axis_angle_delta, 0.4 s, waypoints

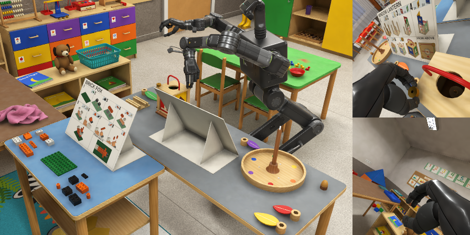R 514 -375 1070, 73 -22 -64, 62 -19 76, 26, tips 15 26 124, 24 67 126, 6 67 126, -10 41 66, -21 40 60. L 494 48 909, 0 0 -100, -11 -99 0, 20, tips 14 -29 124, 24 -64 126, 6 -65 126, -10 -40 66, -22 -39 59. Base. Camera 1139 1836 1812, -27 -82 -51, -95 30 2

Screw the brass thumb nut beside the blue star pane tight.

right position: 0.0 0.0 0.1; rotation: -0.91 -0.37 0.17 0.1; gripper: 2.6; thumb: 0.0 0.0 0.0; index: 0.0 0.0 0.1; little: -0.1 0.0 -0.1
left position: 0.0 0.0 0.1; rotation: -0.01 0.01 -1.00 29.8; gripper: 0.3; thumb: 0.2 -1.2 -0.4; index: -0.1 0.5 -0.2; middle: -0.1 0.7 -0.3; ring: 0.0 0.0 -0.5; little: 0.1 -0.1 -0.4
base: 0.0 0.0 0.0
